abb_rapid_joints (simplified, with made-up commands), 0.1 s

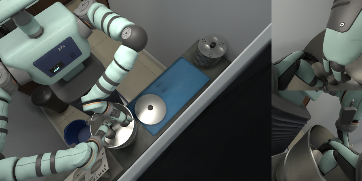R joints 84 52 -85 94 147 -68 -51, 425 -78 256, 0 1 -100, -39 92 1, 53, tips 12 7 105, 18 72 105, 3 72 105. L joints 107 27 -102 106 102 -101 165, 431 17 257, 0 0 -100, -87 -50 0, 54, tips 12 -6 104, 18 -72 105, 3 -72 105. Torso joints 372. Base. Camera 611 15 989, -31 20 -93, 68 73 -7
T_ROB_R: MoveAbsJ [83.7,51.7,-85.4,93.7,147.0,-67.7,-50.9], v10, fine, tool0;
T_ROB_R: g_MoveTo 52.6;
T_ROB_R: Set_thumb [12.4,6.7,104.6];
T_ROB_R: Set_index [18.1,72.1,105.2];
T_ROB_R: Set_middle [3.1,71.7,104.9];
T_ROB_L: MoveAbsJ [106.8,26.9,-102.4,106.3,102.1,-100.6,165.4], v10, fine, tool0;
T_ROB_L: g_MoveTo 53.8;
T_ROB_L: Set_thumb [12.1,-5.9,104.3];
T_ROB_L: Set_index [17.7,-72.5,105.0];
T_ROB_L: Set_middle [3.4,-72.1,105.2];
Set_torso [372.5];
Set_base [0.0,0.0,0.0];

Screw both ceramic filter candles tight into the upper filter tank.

T_ROB_R: MoveAbsJ [83.7,51.6,-85.4,94.3,146.5,-67.2,-50.5], v30, fine, tool0;
T_ROB_R: g_MoveTo 52.5;
T_ROB_R: Set_thumb [12.2,5.9,104.6];
T_ROB_R: Set_index [18.0,70.6,105.2];
T_ROB_L: MoveAbsJ [106.9,27.3,-102.5,107.1,102.1,-100.6,165.7], v40, fine, tool0;
T_ROB_L: g_MoveTo 53.4;
T_ROB_L: Set_thumb [11.9,-5.5,104.3];
T_ROB_L: Set_index [17.6,-72.3,105.0];
T_ROB_L: Set_middle [3.4,-72.8,105.5];
Set_base [0.0,0.1,0.0];
